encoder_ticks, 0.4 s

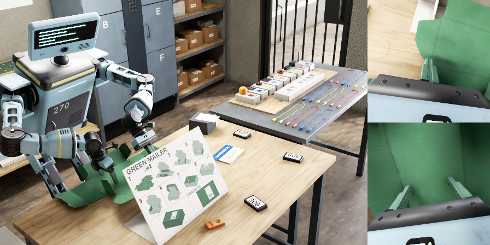R joints 105 42 -95 99 -94 66 -26, 511 -156 17, 3 25 -97, 99 -12 0, 91. L joints 108 9 -95 76 -139 65 75, 674 -10 87, 68 -7 -73, -10 -100 1, 0. Torso joints 408. Base. Camera 1739 -1176 1021, -55 71 -44, 81 59 -5
3241,2520,967,3174,976,2795,1748,91,3276,2151,964,2914,472,2787,2904,0,408,0,0,2048

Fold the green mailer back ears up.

3230,2515,961,3164,974,2788,1744,93,3274,2149,964,2911,472,2786,2904,0,407,0,0,2048
